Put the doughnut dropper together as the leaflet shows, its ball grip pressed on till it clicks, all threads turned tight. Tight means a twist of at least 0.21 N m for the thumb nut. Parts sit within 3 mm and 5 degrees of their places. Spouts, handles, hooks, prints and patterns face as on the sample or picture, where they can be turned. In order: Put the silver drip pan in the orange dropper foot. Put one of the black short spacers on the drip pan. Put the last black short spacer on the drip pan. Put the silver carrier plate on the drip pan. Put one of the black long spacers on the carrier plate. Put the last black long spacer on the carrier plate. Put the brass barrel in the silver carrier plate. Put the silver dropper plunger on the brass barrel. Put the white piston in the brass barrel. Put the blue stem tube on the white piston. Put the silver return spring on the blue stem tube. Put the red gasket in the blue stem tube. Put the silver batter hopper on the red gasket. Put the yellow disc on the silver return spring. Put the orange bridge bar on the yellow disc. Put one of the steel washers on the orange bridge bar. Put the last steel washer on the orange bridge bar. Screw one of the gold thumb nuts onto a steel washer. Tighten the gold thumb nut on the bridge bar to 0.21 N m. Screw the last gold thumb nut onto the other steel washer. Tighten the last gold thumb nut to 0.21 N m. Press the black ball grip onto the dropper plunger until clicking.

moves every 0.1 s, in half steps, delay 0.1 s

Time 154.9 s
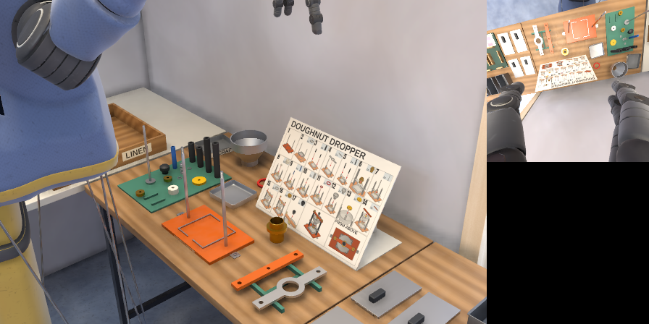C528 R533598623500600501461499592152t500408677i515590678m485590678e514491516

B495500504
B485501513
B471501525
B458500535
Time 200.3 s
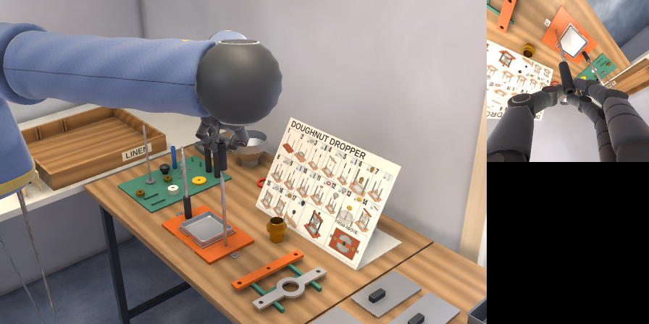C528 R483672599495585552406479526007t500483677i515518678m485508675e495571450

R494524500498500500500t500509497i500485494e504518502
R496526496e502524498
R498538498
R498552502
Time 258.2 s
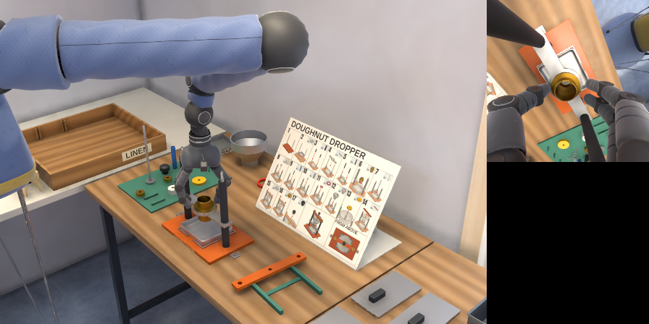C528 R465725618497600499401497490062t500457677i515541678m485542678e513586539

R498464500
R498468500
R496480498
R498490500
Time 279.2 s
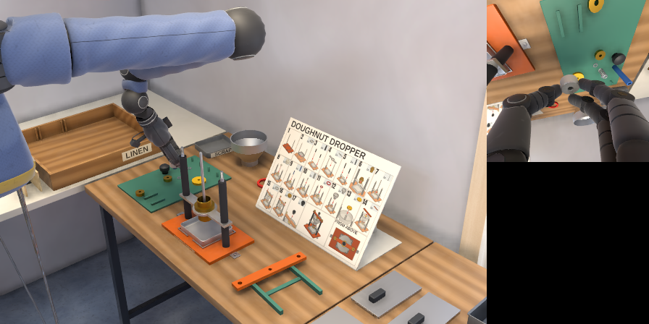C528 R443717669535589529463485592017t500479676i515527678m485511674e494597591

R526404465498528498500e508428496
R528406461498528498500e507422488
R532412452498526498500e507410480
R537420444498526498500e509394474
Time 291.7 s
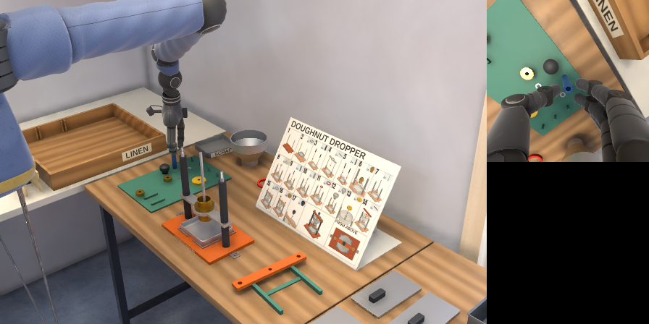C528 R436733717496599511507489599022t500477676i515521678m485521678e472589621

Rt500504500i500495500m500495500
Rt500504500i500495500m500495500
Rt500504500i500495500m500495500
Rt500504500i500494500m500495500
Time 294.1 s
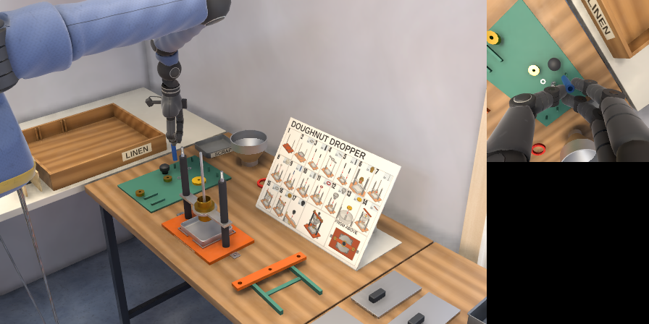C528 R437722714496599512508489599000t500488675i515515679m485499673e476581617

R530432414e554446429
R531438410e554452423
R533436410e554452417
R531442408e548458419
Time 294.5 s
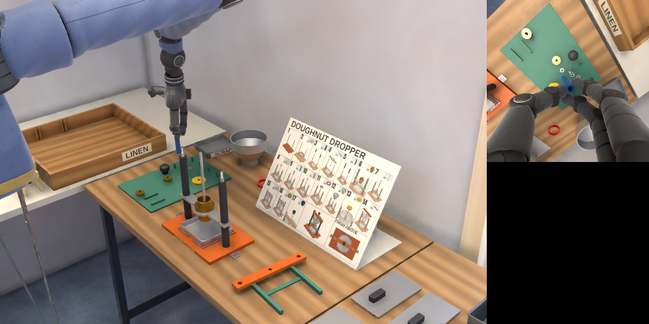C528 R443707697497599512507488599000t500488675i515515679m485499673e487568602

R531442408e546454414
R531440408e542456412
R531440406e539458406
R531440408e535460404
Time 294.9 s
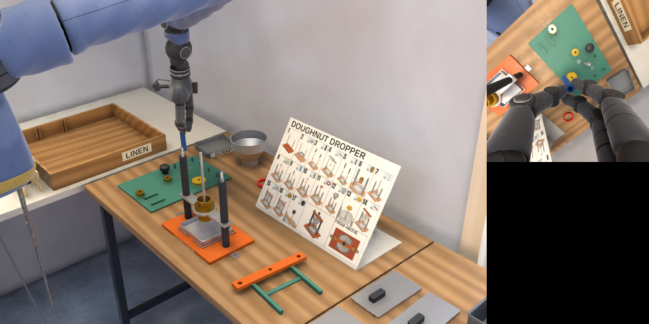C528 R450695677496599512507488599000t500488675i515515679m485499673e497558583

R531442406e531462402
R531442408e527462400
R531442408e523462397
R531442408e519468395
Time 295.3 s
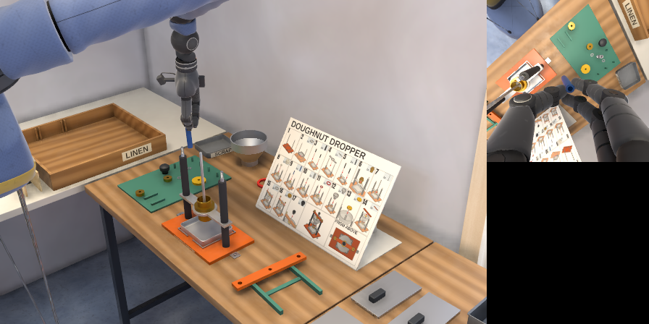C528 R457683658496599513507488599000t500488675i515515679m485499673e504549561

R531440406e514468389
R531442406i500474488e512472385
R533446406e508476383
R529456410e504484390
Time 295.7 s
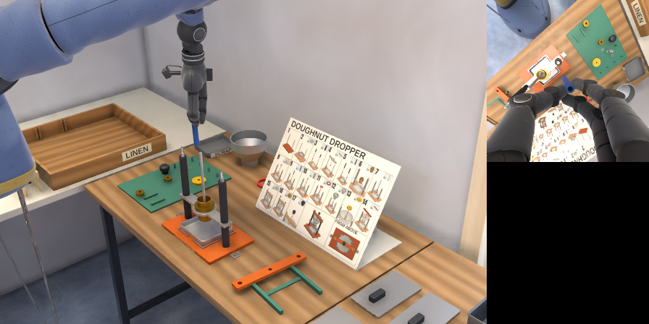C528 R464671638496599513507488599000t500488675i515515679m485499673e507541537

R524468421e501494404
R517480439e500500426
R510490459
R503496478
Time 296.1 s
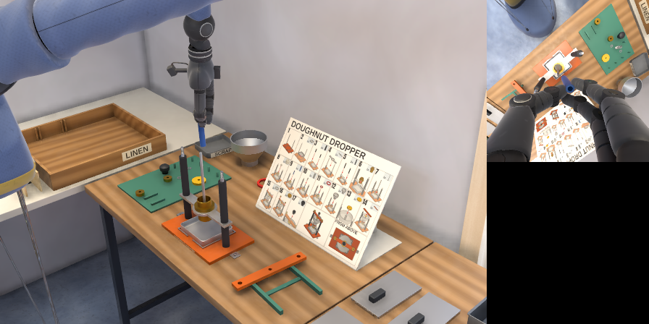C528 R470663621496599513507488599000t500488675i515515679m485499673e507539517

hold
hold
hold
Rt500518492
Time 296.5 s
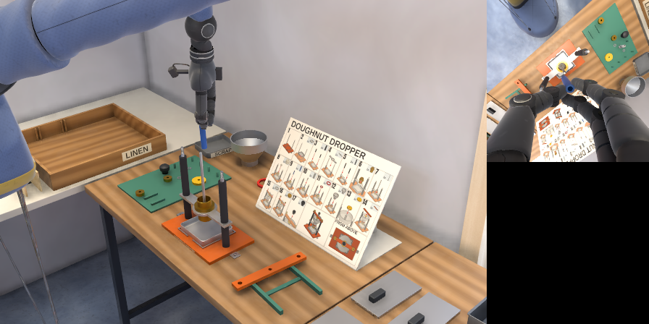C528 R470663618496599512507489599000t500488675i515515679m485499673e507539514

hold
hold
hold
hold
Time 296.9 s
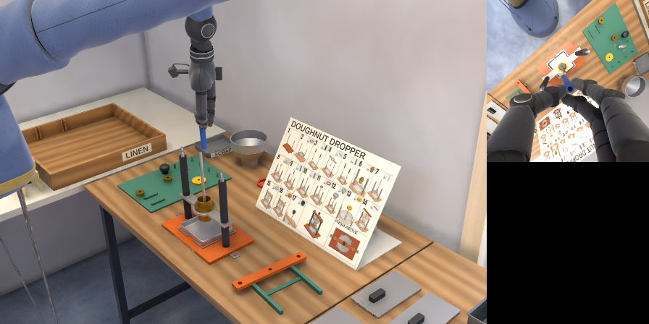C528 R470663618496599512507489599000t500488676i515515679m485499673e507539514

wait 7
R492502498502500502500
R488508499504500504500i500473487
R488514497506500504500
R490518497506500502500
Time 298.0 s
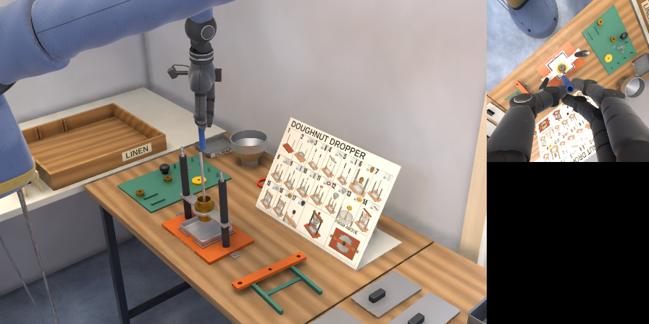C528 R469664618495599513508487599000t500488676i515514679m485499673e507540512

R492522498
R494526502
R496536502e508524502
R496548500e508530506
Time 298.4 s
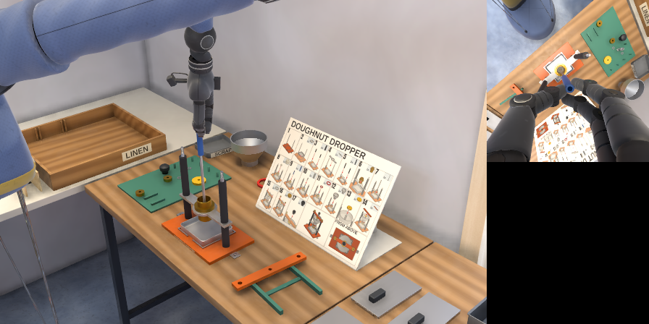C528 R468670617494599516508485599000t500488676i515514679m485499673e509545511

R496566500e512544509
R496584500e515556515
R498596500e515560517
R498600500e513562517
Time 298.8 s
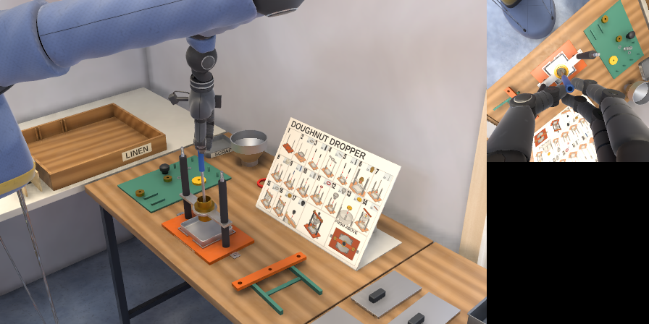C528 R468684617494599515508485599000t500488676i515514679m485499673e511553515

R496594498e512572509
R496582500502500500500e512586495
R496564500e508574494
R498546498e504550496
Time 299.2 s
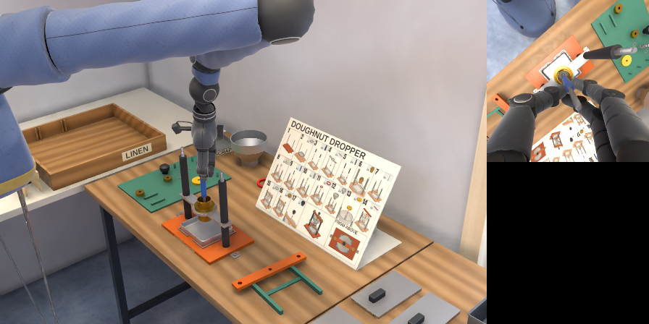C528 R468704617493599515508485599000t500488676i515514679m485499673e514567519

R498530502e502526500
R494520502e502520496
R496508500e500512498
R498500498500500500500t500517492i500473486m500494497
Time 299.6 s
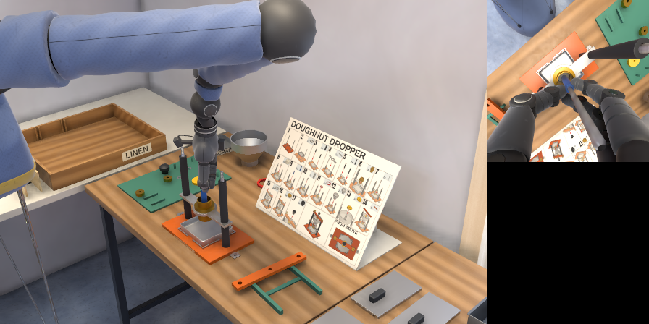C528 R468713617493599516508485599000t500488676i515514679m485499673e514574520

R498498500
hold
Rt500513495i500479491m500495498
Rt500504498i500493497m500498499
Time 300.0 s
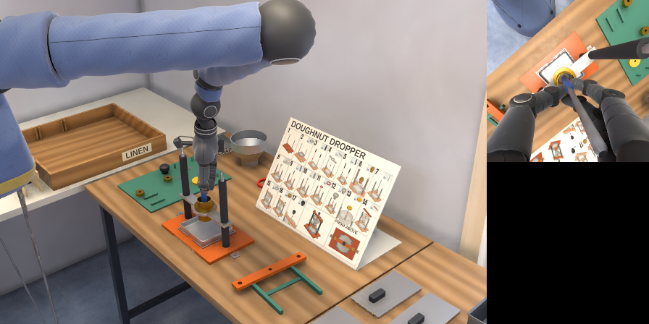C528 R468713617493599516508485599000t500487676i515514679m485499673e514575520

Rt500499500i500501500m500501500
Rt500498500i500502500m500502500
Rt500497500i500503500m500504500
Rt500496500i500503500m500505500
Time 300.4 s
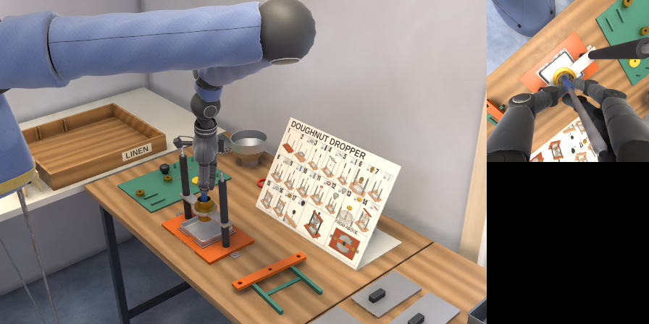C528 R468713617493599516508485599001t500485676i515517679m485500674e514575520

Rt500486500i500511499m500520503
Rt500486500i500512499m500523504
Rt500490500i500509499m500521503
Rm500512502
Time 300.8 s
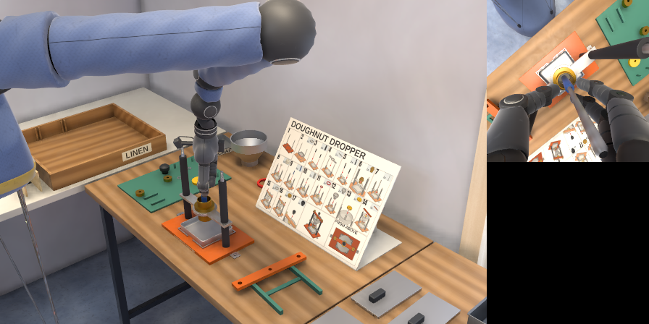C528 R468713617493599516508485599028t500472676i515527678m485519677e514575520

Rm500506501
Rm500503501
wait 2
Rm500501500
hold
R498494500
R498486498
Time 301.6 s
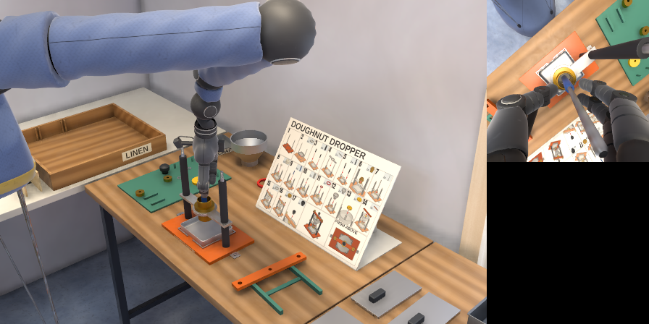C528 R468713617493599516508485599035t500471676i515529678m485528678e514575520

R498476496
R502462498
R508452506
R517462527
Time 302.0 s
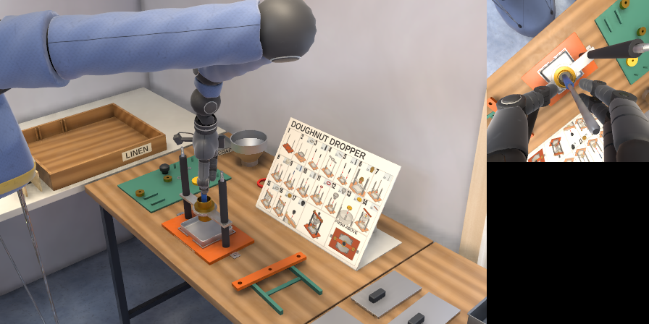C528 R469709617493599516508485599036t500471676i515529678m485528678e514572518

R525482551e500486532
R524504579e498498570
R517518597500502500500e495512592
R497530604500504498500e493522602
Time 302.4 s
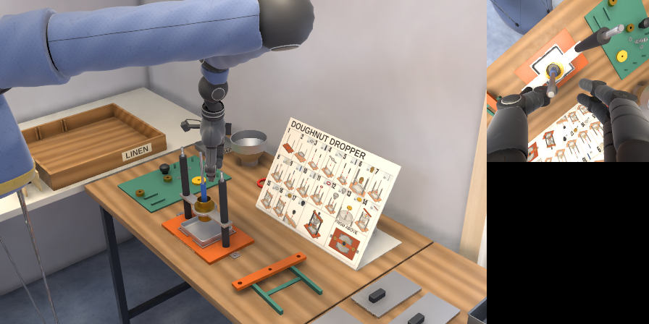C528 R474705627493599516508485599036t500471676i515529678m485528678e514569525

R479534603500506498500
R463536600500508498500
R455536596500510498500e478538609
R451536597500510498500e472538610
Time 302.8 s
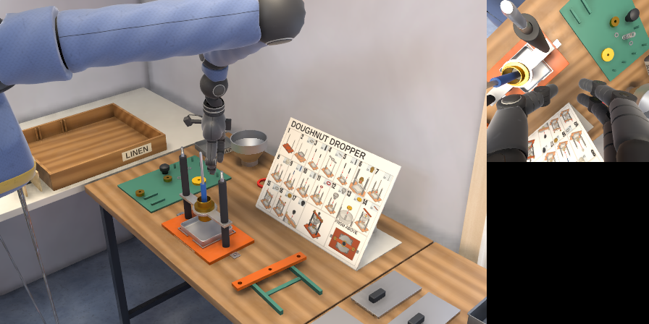C528 R472712649494599514512486598036t500471676i515529678m485528678e511575549

R449538595500510498500e469540604
R449538595500512498500e463544602
R449536595500512498500e457540604
R447540593500510498500e453546601
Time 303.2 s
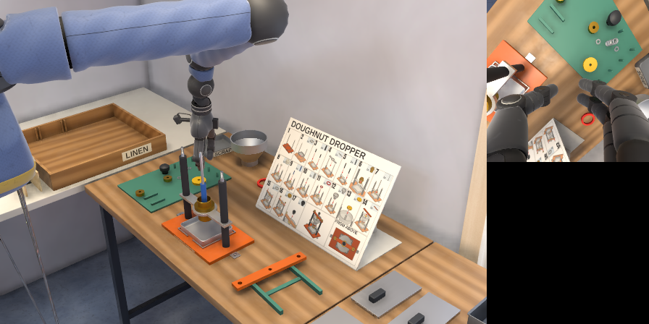C528 R462721670496599514520487597036t500471676i515529678m485528678e504582573

R447534595500510498500e449542595
R447536593500510498500e445544591
R449536591500510498500e440544589
R454536580500510498500e444544577
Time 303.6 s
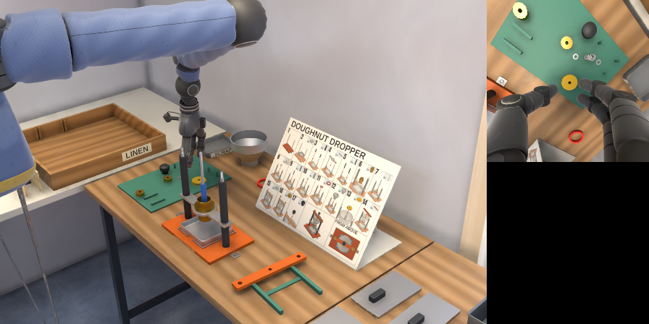C528 R452729690497599512527489596036t500471676i515529678m485528678e493590594

R463524568502508498500e451534563
R474514545
R481510525502502500500
R491502510
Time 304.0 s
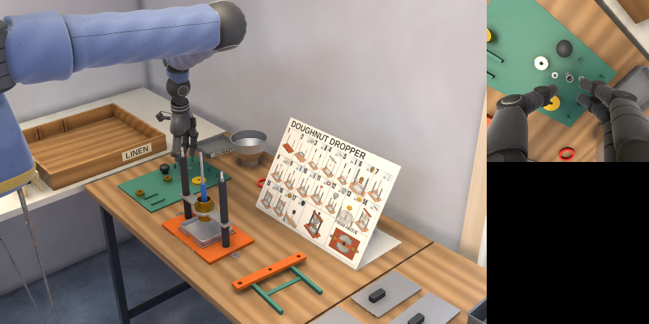C528 R445736705499599512532489594036t500471676i515529678m485528678e483597608

R496498504
hold
hold
hold
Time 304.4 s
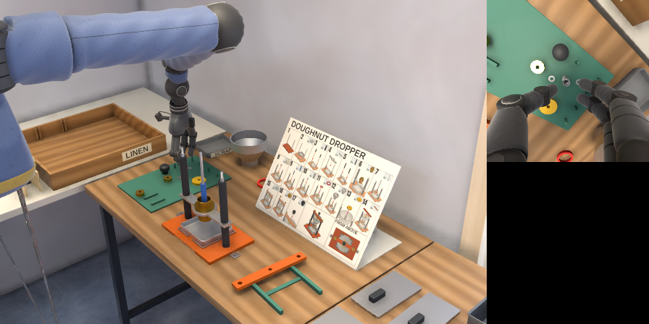C528 R444736706498599513532489594036t500471676i515529678m485528678e482598609

hold
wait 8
R498506498t500504500i500495500m500495500
R498516498
R498530500
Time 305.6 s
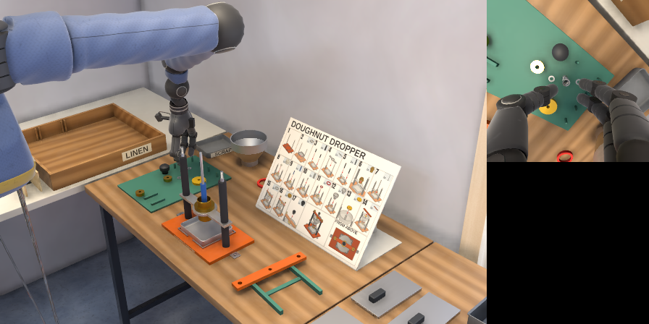C528 R444737706498599513532489594034t500471676i515528678m485528678e482598609

R496536500t500502500
R496530498
R498518500t500503499i500497499m500497499e491512510
Rt500499500i500500501m500499500e494504506
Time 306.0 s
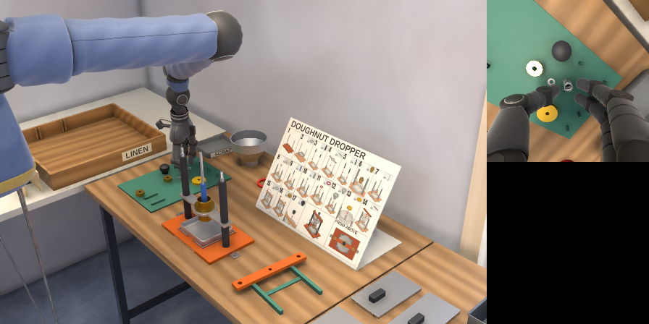C528 R444744706498599512532489594027t500475676i515524678m485524678e481604609

R496500500t500500501i500500501m500501500
Rt500499501i500501500m500501500
hold
Rt500504500i500495499m500496500
Rt500505500i500495500
